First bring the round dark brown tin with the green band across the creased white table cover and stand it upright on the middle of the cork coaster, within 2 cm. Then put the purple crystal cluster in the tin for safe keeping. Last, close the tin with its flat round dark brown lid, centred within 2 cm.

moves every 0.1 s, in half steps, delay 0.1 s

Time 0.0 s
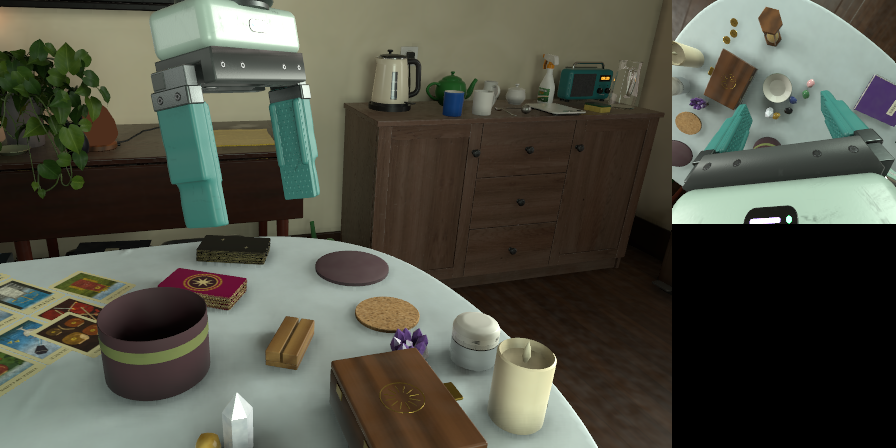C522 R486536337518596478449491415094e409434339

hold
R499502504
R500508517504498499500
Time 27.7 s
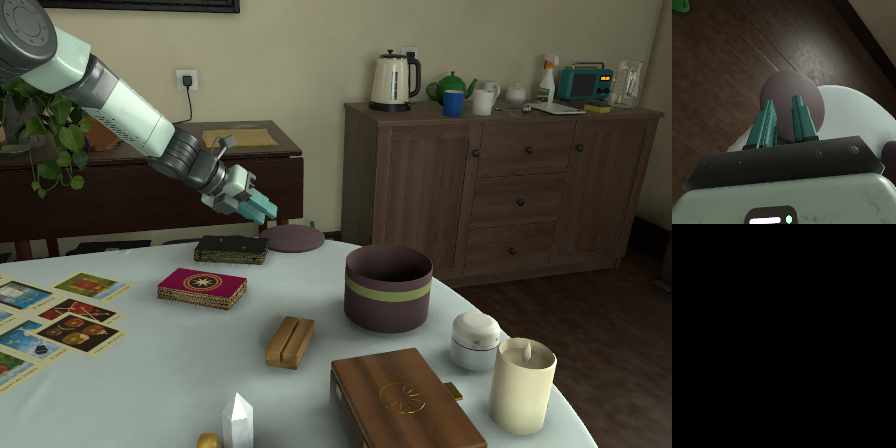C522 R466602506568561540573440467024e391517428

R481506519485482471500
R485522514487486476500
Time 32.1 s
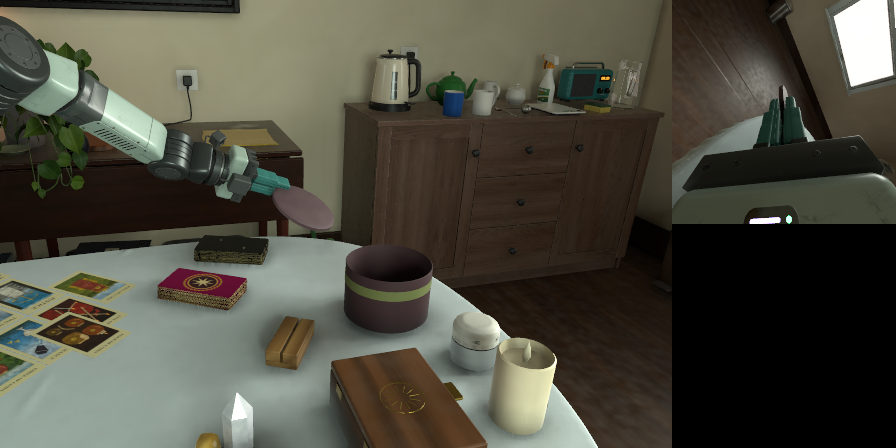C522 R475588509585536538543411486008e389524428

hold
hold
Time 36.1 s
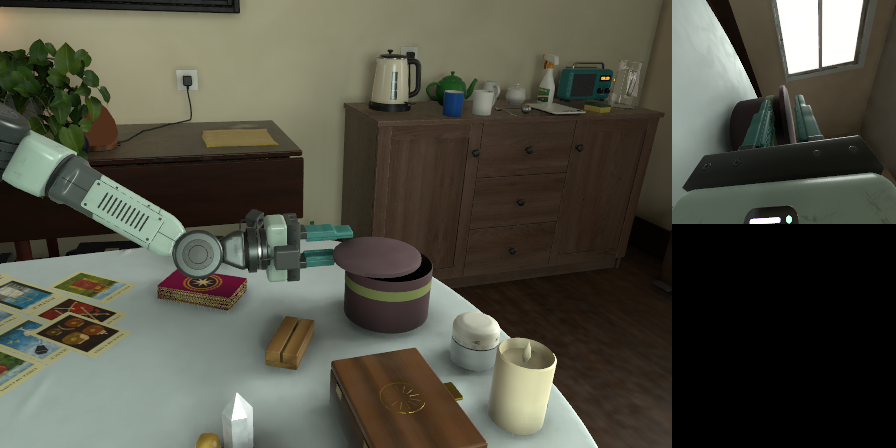C522 R506590447597500523500400499030e381546425

R476498519
R471494522
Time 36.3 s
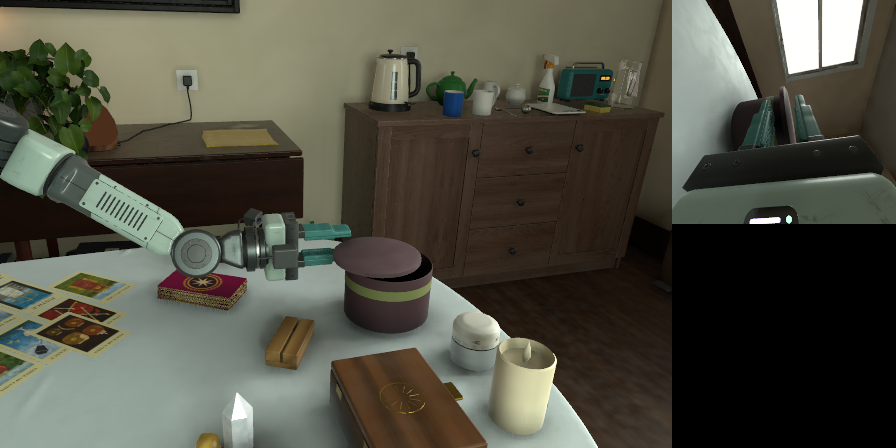C522 R504589449597500523500400499030e379546425

R474490518
R486482510
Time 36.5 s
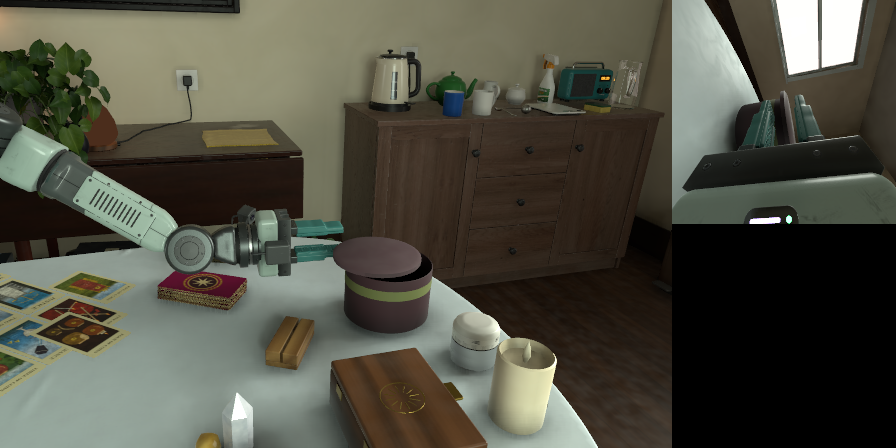C522 R502589450597500523500400499030e378545426

R497476501
R508480494
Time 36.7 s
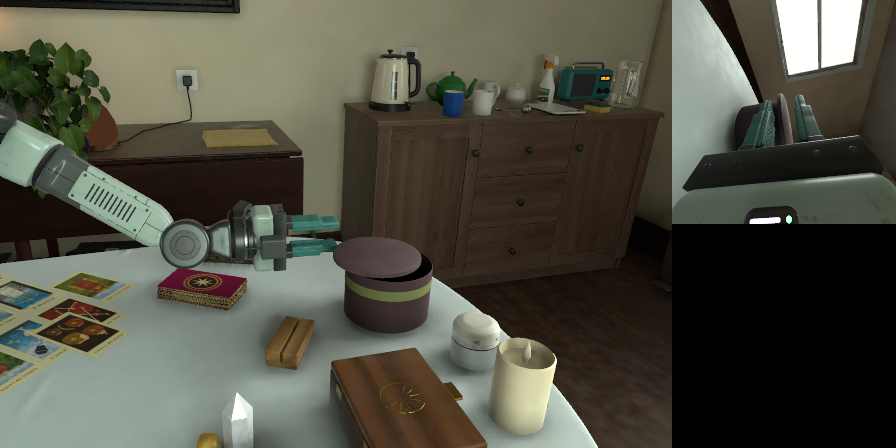C522 R501586451597500523500400499030e376543426

R515492488
R519500483
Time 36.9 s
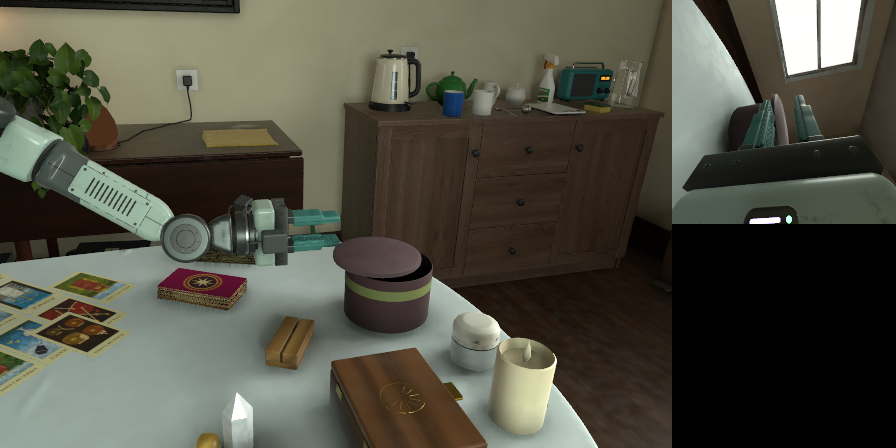C522 R502585450597500523500400499030e377542426

R518500485
R518500485e510512495
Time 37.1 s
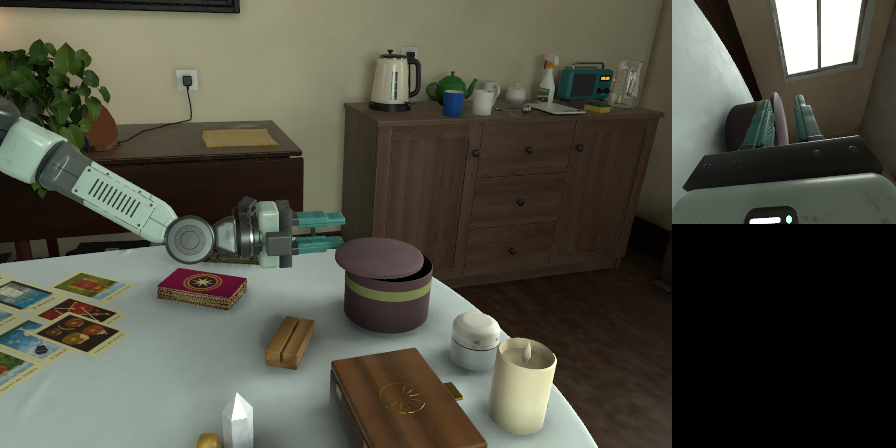C522 R504585449597500523500400499030e377543426

R517500487
R512500491
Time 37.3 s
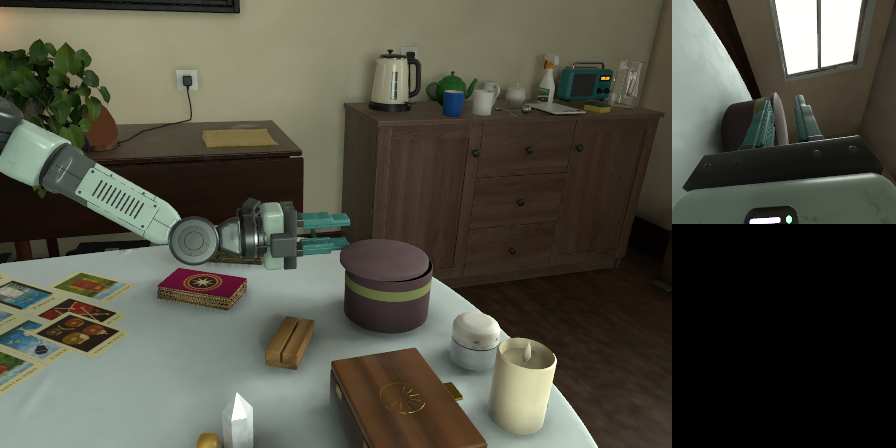C522 R506585447597500523500400499030e378543426

hold
hold
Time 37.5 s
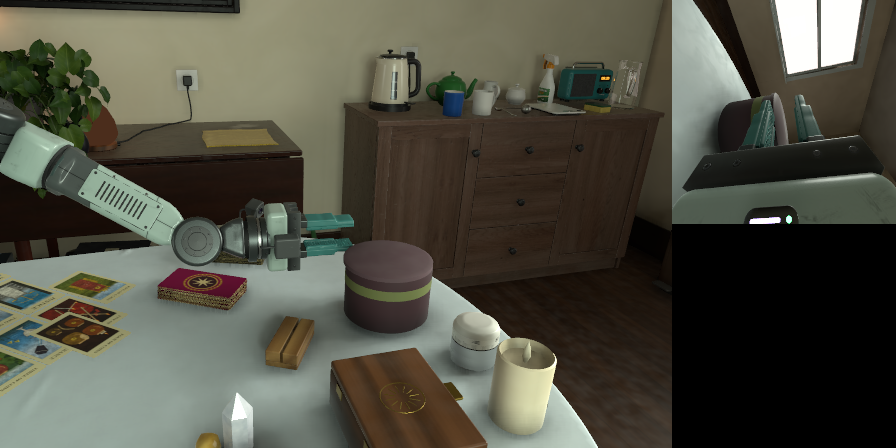C522 R507585446597500523500400499030e379544426

R479488512501500503540
R458474523506500508500
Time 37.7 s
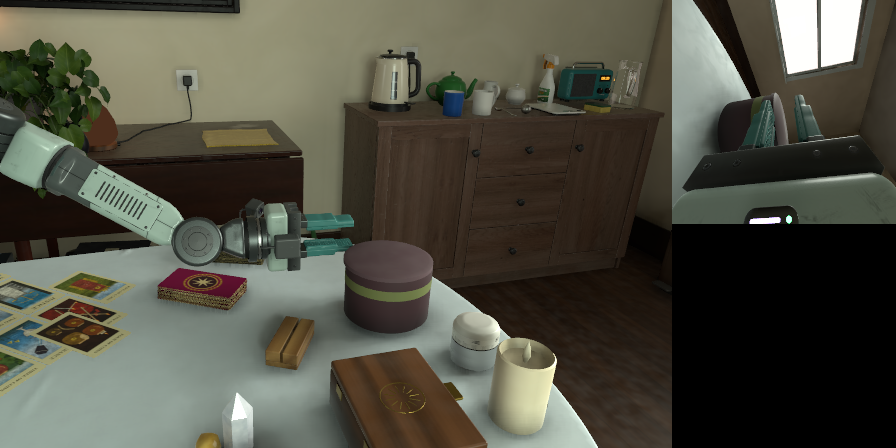C522 R506585446597500523500400499030e379544426

R450462521512502519500
R457458506516504527500
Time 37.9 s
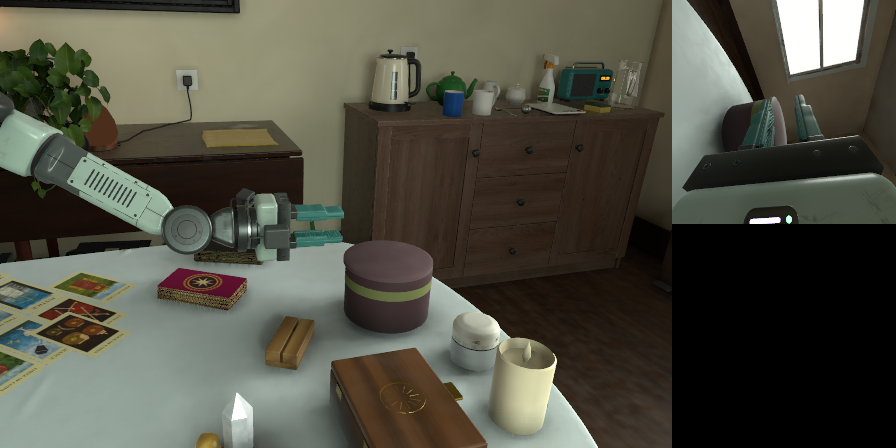C522 R500581449597505523506400495045e373537428

R460454499518506532500
R459456496520506533500
